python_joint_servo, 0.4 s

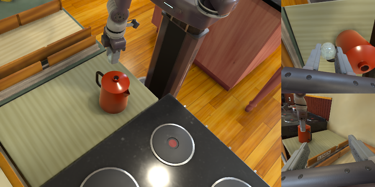R joints 88 77 -8 118 -131 -81 155, 233 -351 283, 71 70 -7, 68 -66 33, 94. L joints -31 38 33 100 2 8 12, 351 10 171, 1 -1 -100, 30 96 -1, 35. Torso joints 888. Base. Camera 835 505 930, -48 -32 -81, -71 69 15
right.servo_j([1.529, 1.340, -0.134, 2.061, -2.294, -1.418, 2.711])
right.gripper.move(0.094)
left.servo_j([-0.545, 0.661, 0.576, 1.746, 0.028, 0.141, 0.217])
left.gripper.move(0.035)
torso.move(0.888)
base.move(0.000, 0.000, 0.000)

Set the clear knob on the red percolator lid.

left.servo_j([-0.448, 0.579, 0.543, 1.790, 0.035, 0.219, 0.421])
left.gripper.move(0.025)
